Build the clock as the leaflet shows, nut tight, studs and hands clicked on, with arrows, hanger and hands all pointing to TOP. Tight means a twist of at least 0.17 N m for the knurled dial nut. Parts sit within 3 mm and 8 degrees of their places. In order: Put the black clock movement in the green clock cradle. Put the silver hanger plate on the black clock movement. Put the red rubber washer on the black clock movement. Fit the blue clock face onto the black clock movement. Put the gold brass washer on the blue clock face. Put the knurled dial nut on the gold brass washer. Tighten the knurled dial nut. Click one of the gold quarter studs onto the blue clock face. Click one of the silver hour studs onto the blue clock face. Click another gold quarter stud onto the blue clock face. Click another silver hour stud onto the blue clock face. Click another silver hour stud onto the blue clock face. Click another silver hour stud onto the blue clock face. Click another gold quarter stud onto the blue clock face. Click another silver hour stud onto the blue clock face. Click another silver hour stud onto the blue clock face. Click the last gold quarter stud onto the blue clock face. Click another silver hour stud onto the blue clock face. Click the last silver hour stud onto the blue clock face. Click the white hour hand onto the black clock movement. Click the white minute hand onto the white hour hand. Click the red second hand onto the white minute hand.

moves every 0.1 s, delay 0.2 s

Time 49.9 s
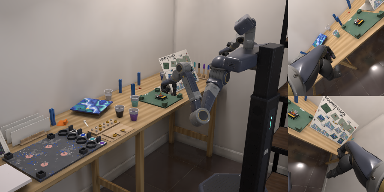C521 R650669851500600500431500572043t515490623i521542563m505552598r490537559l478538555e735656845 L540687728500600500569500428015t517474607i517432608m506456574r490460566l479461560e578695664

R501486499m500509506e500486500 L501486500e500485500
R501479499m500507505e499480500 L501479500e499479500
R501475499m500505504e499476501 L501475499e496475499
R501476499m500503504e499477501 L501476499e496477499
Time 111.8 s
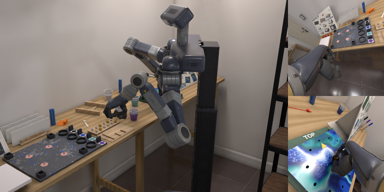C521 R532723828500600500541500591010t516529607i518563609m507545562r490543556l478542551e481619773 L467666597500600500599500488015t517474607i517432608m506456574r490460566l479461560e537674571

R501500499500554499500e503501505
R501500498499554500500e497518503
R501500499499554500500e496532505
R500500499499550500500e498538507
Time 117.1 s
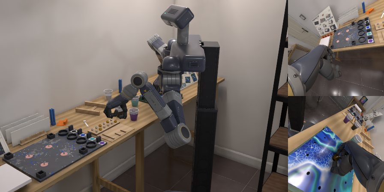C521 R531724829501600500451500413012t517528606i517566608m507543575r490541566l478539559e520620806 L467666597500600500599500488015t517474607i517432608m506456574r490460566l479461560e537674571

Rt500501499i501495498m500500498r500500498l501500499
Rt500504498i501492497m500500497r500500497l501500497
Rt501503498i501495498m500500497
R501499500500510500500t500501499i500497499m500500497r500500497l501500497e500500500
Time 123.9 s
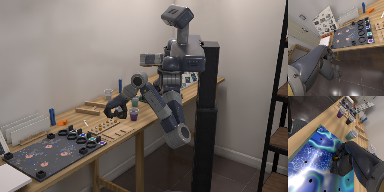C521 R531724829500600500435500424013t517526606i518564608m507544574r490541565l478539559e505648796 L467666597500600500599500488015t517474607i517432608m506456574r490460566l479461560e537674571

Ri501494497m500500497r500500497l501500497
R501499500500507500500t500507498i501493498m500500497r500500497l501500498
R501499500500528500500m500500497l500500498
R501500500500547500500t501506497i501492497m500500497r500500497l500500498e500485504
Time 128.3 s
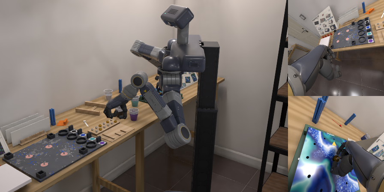C521 R532724829501600500453500588017t517525606i517569607m507543574r490540566l478540558e492626788 L467666597500600500599500488015t517474607i517432608m506456574r490460566l479461560e537674571

R501500501500443501500e521527513
R501501500500443500500e519520511
R500501499500443500500e515515508
R500499499500443500500
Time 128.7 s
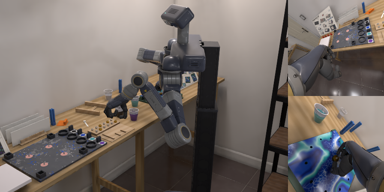C521 R532724829500600500400500509017t517525606i517569607m507543574r490540566l478539559e501640795 L468666597500600500599500488015t517474607i517432608m506456574r490460566l479461560e537674571

R501499499500443500500m499500501e504518498
R501500499499456500500
R501500500499480500500
hold
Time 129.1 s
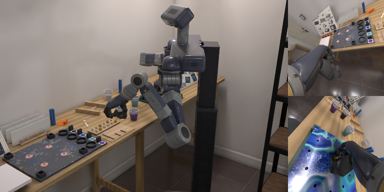C521 R531724829500600500428500430017t517525606i517569607m506543574r490540566l478539559e505647796 L467666597500600500599500488015t517474607i517432608m506456574r490460566l479461560e537674571

hold
Rt500504500i500496500
Rt500505500
Ri500495500
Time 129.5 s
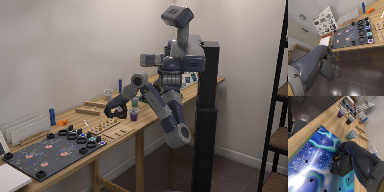C521 R532724829500600499435500424017t517525606i517569607m506543574r490540566l478539559e505649796 L467666597500600500599500488015t517474607i517432608m506456574r490460566l479461560e537674571

Rt500498500i501495500
Rt500498500i500499500
Rt500502499i500498499m500500499r500500499l501500499
Rt501506498i501495497m501500497r500500497l501500497
Rt500503498i500497498
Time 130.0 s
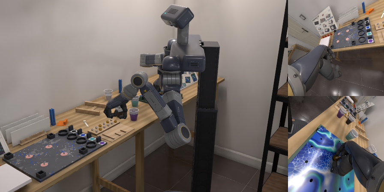C521 R531724829500600499435500424013t517526606i518565608m506543574r490540566l478539559e505649796 L467666597500600500599500488015t517474607i517432608m506456574r490460566l479461560e537674571

R501500499500504500500t501504499i501495499m500500497r500500497l501500497
R501500500501524500500m500500497r500500497e500491503
R501499500501544500500m500500497l500500498
R502499500500553501500t500504499i500495498m500500497r500500497l500500498e497483502
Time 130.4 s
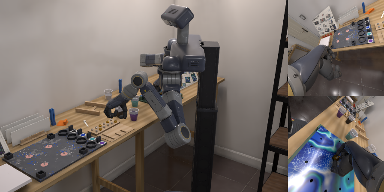C521 R532724829500600499433500426011t517529606i518564607m507543571r490540563l479540556e505649796 L467666597500600500599500488015t517474607i517432608m506456574r490460566l479461560e537674571

R502500500500555501500t500505498i500494497m500500497l500500498e494481500
R502500500500556500500t500506498i501493497m500500497r500501497l500501498e490479497
R501500499500555500500t501506497m500500497l500501498e484478492
R501500499500555500500r500501498e482476489
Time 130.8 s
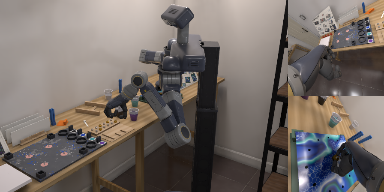C521 R532724829500600500400500492010t517529606i518564608m506543567r490540560l479540554e504641797 L467666597500600500599500488015t517474607i517432608m506456574r490460566l479461560e537674571

R502500499500555500500t502507497i501493497m500501498r500501498l500501499e479473485
R501500498500555499500l500501499
R501500499500555499500
R501500499500555500500m500501499r500502499e474473470
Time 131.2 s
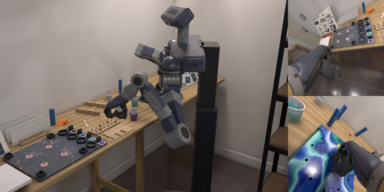C521 R533724829499600500429500570010t517529606i518564608m506544564r490541557l478541552e497631793 L467666597500600500599500488015t517474607i517432608m506456574r490460566l479461560e537674571

R500500499500555499500e480469471
R500500500500555499500
R500500500500555499500
R500500500500555499500
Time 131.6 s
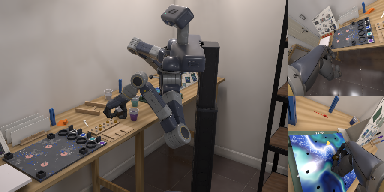C521 R533724828500600500507500600010t517529606i518564608m506545563r490543556l478542551e486619780 L467666597500600500599500488015t517474607i517432608m506456574r490460566l479461560e537674571

R499500501500555500500
R499499502500555500500e499505500
R500499502500555499500e493522497
R500500502500555499500e493538500
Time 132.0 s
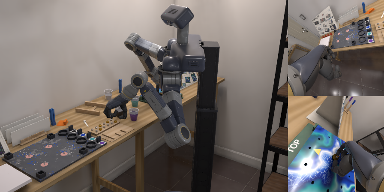C521 R533724827499600500580500560010t517530606i518563607m506545563r490543556l478542551e484612774 L467666596500600500599500488015t517474607i517432608m506456574r490460566l479461560e537674571

R499500502499551500500e501538510
R500500503499531501500
R501500503
R501500502500501500500
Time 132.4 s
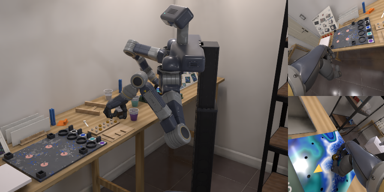C521 R532724827501600500598499482010t517530606i518563607m506545563r490543556l478542551e482624775 L467666597500600500599500488015t517474607i517432608m506456574r490460566l479461560e537674571

hold
hold
R502500502500496500500t501504498i501495498
R502500502500492500500t500501499i500498499
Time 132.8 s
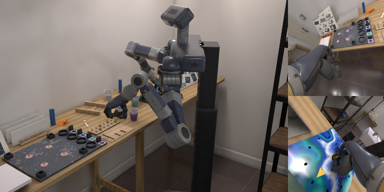C521 R532724827500600500596500472010t517530606i518563607m506545563r490543556l478542551e483626777 L467666597500600500599500488015t517474607i517432608m506456574r490460566l479461560e537674571

R502500502500481501500t500499500i500501500
R502500502500469501500t500497501i500502500
R502500502501457500500t500496501i500503500
R502500502501447500500t500496501i500503499
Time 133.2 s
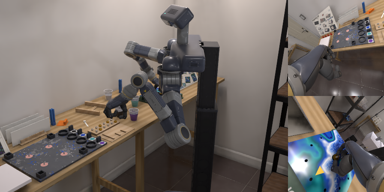C521 R532724827500600499599500487011t517529606i518564608m506545563r490543556l478542551e481624774 L467666597500600500599500488015t517474607i517432608m506456574r490460566l479461560e537674571

R502499501500444500500t499498499m500500501
R503499501500445500500i500502500m500499505r500499502l500499501
R502499501500449500500t500500499m500499506r500498506l501498505
R501500502501452500500m500500506r500498504l500499504e525489531
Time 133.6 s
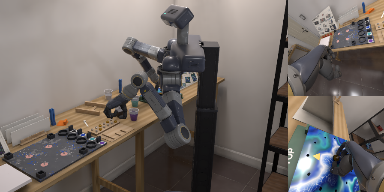C521 R533724828500600499581500558017t517525607i517568607m506545563r490543556l478542551e481616771 L467666597500600500599500488015t517474607i517432608m506456574r490460566l479461560e537674571

R500500502501452501500m500500506r500498506l500499503
R499501501500449501500m500499505r500499505l501499504e516519524
R500500502500446501500l501499504e498547510
R500500500499444501500e495558506
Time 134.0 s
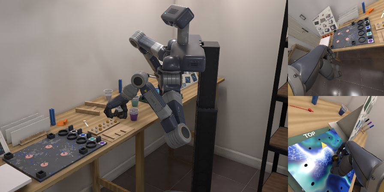C521 R533724829501600500518500598017t517525606i518569607m506544570r490541561l478540555e492610785 L467666597500600500599500488015t517474607i517432608m506456574r490460566l479461560e537674571

R499501499499443501500m500500501r500500501
R500501500499443501500e522536520
R501501500499443501500e524527519
R502500501500443501500
